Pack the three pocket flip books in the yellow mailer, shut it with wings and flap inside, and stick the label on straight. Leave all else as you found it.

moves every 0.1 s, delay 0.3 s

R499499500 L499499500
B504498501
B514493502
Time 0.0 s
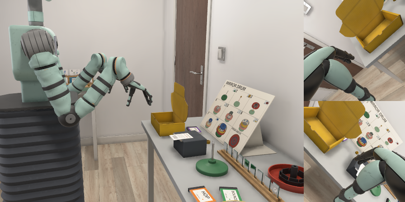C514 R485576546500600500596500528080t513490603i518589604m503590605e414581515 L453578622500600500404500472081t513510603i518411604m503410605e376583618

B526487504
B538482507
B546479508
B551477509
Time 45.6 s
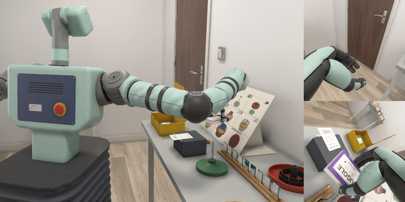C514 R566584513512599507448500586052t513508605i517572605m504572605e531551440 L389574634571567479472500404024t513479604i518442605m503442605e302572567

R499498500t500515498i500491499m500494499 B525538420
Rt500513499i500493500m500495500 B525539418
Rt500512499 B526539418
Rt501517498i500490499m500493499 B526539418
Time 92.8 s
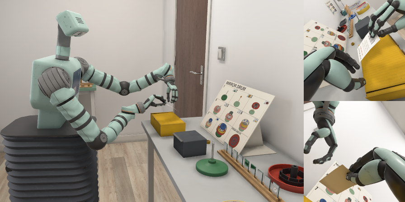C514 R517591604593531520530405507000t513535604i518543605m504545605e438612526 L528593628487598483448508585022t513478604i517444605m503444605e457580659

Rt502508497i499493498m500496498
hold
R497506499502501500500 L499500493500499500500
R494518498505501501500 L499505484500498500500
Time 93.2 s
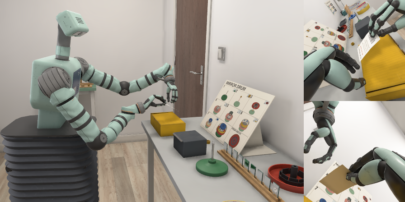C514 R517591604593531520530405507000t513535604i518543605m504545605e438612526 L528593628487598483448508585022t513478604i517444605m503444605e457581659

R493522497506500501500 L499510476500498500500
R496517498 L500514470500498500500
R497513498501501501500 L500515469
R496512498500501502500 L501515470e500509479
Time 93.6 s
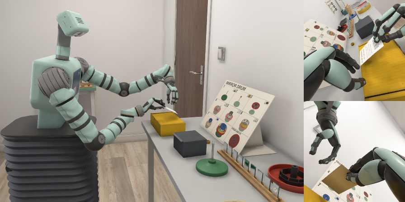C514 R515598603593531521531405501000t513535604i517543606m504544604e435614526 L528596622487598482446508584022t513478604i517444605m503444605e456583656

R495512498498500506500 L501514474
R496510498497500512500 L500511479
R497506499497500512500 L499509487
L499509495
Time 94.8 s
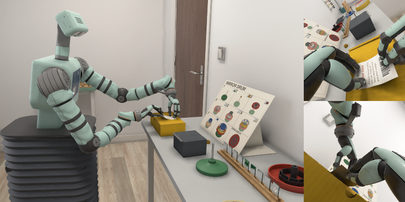C514 R513606602587545519545411504000t513535604i517543606m504544604e430616527 L529608606487598482445508583021t513478604i517444605m503444605e455589646

L490486523t500501500
L485495534499500500500
L485501533
Rt501508497m500498499 L488504526
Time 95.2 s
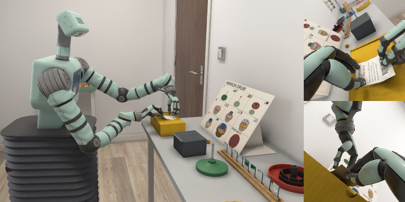C514 R513607602587545519546411503000t513535604i517543606m504544604e430616527 L528605609487598483445507583022t512478605i517444605m503443605e455589648

L494508515e494505504
R500497499 L498511504
R503491500 L499507499
R507485501 Lt500499500
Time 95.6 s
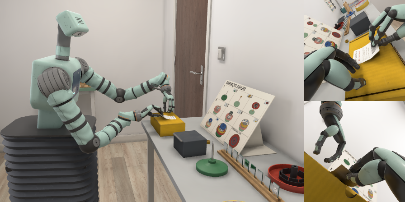C514 R513606603587545519545411504000t513535604i517543606m504544604e430616527 L523607623487597481445509583022t513478605i517444605m503443605e450592657

R509483502e512494503
R508483502 L499502499
R507482501
R506481500
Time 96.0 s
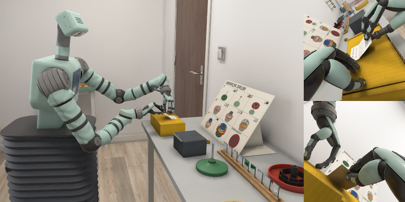C514 R515602603587545519545411503000t513535604i517543606m504544604e431615528 L522609623487597482445508583022t512478604i517444605m503443605e450593656

R505479500500499497500
R503479500499498494500
R502483498499497490500
R501488498499497487500 L499500499
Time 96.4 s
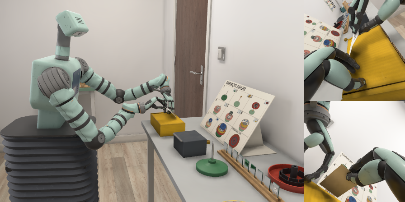C514 R518595604587545519545411504000t513535604i517543606m504544604e435613530 L522609623487597482445508583022t513478604i517444605m503443605e450593656

R499495498499498491500 L500491502
R497501498 L501480506m501500500
R494503498 L504471508
R493503498 L508468507
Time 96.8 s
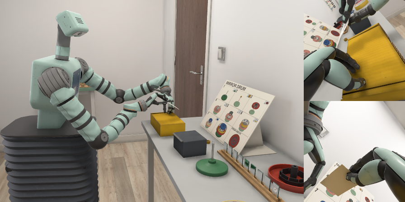C514 R519588604592532522531405507000t513535604i517543606m504544604e439611527 L523608623487597482445508583021t513478604i517444605m503443605e450593656

R495502498 L508472505m499500500
R496502498 L507479503m499500500
L504488501
hold
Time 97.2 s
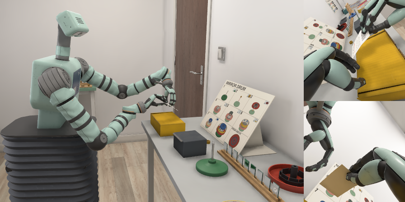C514 R517590603593531522530405507000t513535604i517543606m504544604e438612525 L526595627487597482445508583021t513478605i517444605m504443605e455584659

hold
hold
R495511499503498501500 L499504489
R492523499505497501500e495503494 L500509479
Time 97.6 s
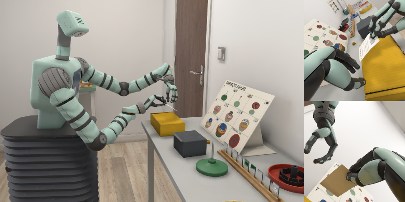C514 R517591603593531522530405507000t513535604i517543606m504544604e438612525 L527593627487597482445508583021t513478605i517444605m503443605e456582660

R494521498503498500500 L500513473e501509481
R497515498501499500500 L501515470e501510479
R496513499500499502500 L501516470e501509481
R494512498499500504500 L501515473e500507483
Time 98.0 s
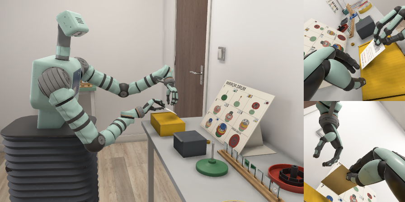C514 R515598603592530526530405504000t513535604i517543606m504544604e436613523 L528597620487597482445508583021t513478605i517444605m503443605e456584655

R495511498498500509500i500492497 L500512478
R496509499497500513500 L499509483
R497505499497500509500 L499504491
R498500500499500503500 L499500497
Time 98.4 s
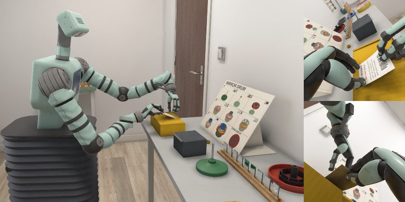C514 R513604603590535526535407505000t513535604i517543606m504544604e434615522 L529604609486597482445508583021t513478605i517444605m503443605e456587649

hold
hold
L499503500
L499508500
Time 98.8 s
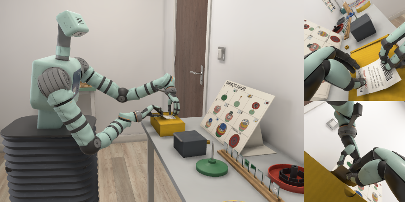C514 R512606603585545525545411507000t513535604i518543606m504545604e432616523 L529606606487597482445508583021t513478605i517444605m503443605e456588646

L499507499
L499505499
hold
R500499499 Lt500501500
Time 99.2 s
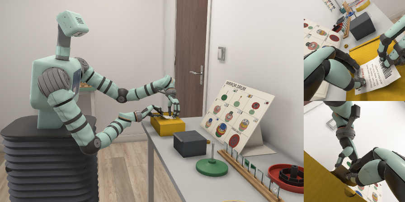C514 R512606603586545525545411507000t513535604i518543606m504545604e432616523 L529608606487597482445508583021t513478604i517444605m503443605e455589646

hold
hold
R502497500498500508500t500506498i499495498m500499499
R504494500496500516500t500502500i500498500
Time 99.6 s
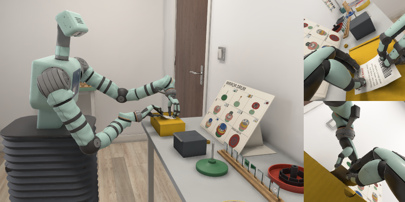C514 R512606603586545525545411507000t513535604i518543606m504545604e432616523 L529608606487597482445508583021t513478604i517444605m503443605e455589646

R505493500496500518500t500499500i500501500m500501500
R505494501496500518500e507494513 Lt499501501m501500501
R505495500495500518500t500499499i500502500m500501500e511492512
R504496500495500518500t500502499i500501500m500499500e517489510
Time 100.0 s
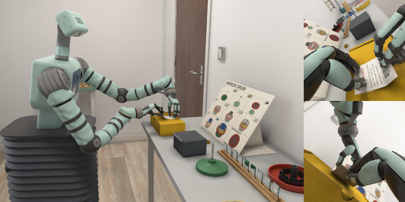C514 R514606603575562523561421511000t513534604i518543606m504545604e432615527 L529608606487597482445508583021t513478604i517444605m503444605e455589646

R504498501495500518500t500499499i500504500m500503500e522486508 Lm500499501
R504498501495500518500t500492500i500515499m500509501e524484508
R503498500496500519500t500489500i500518499e523483508
R503499500496500519500t500488501i500514500e522482508
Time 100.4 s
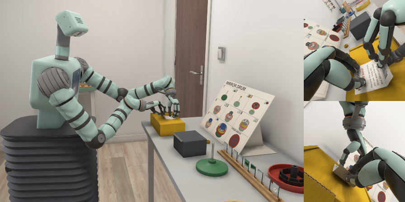C514 R515605603555581518580442516000t513532604i518542605m504545604e439611531 L529608606487597482445508583021t513478605i517444605m504444605e455589646

R502500500495500518500t499491500i500504499e522481508
R501500500496500517500t499494500i500498500e520482507 Lm499498501
R497498499498500511500e512489503
R491496497e504497497
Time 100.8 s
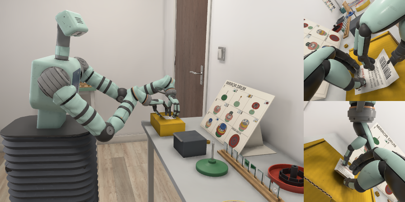C514 R516606603534593513592464519021t513522604i518558605m504554605e446605533 L529608606487597482445508583021t513478605i517444605m504444605e455589646

R485495495t500500501e501501493 Lt498501500
R482495494t500504501e502502490 Lm500497500
R482486490t501505500e505499489
R484477483499500500500t500499500i500505500m500505500e510495486
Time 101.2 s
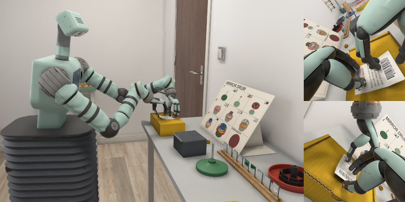C514 R513606603521597510595477520024t512518604i518555605m504555605e451601534 L529608606487597482445508583021t513478605i517444605m503444605e455589646

R496474471498500500500t500496500i500506500m500507500e518488474
R509476459498499499500t500498500i500503500m500503500e523482461 Lm500499501
R515477453498499499500t500494500i500506500m500506500e518484459 Lm500500501
R516478453498499500500t500498500i500502500m500502500e510488465 Lt498502501
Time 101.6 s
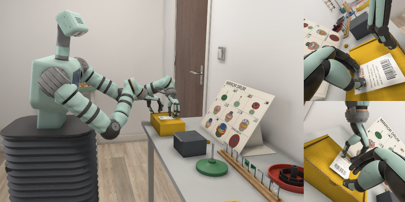C514 R506599597522597509595477520023t513521605i518557605m504557605e453601528 L529608606487597482445508583022t513477604i517444605m503442605e455589646

R514480460498499500500t500493500i500507500m500507500e505491472
R511484468498500499500t500491500i500508500m500509500e503493479
R506491482i500508500e502496488
hold
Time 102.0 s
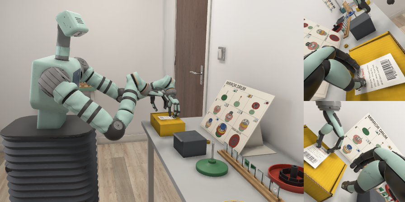C514 R513588575523597507594476523034t512516605i518563605m504563605e460593509 L529608606487597482445508583022t513478605i517444605m503443605e455589646

hold
Lt498502500m501500500
hold
hold
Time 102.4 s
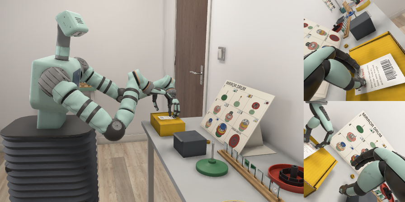C514 R514586570524597506594476523050t512508605i518570605m504571605e461593506 L529608606487597482445508583022t513478605i517444605m503443606e455589646

hold
R500500501 Lm499500500
Lt499501500
R500499500
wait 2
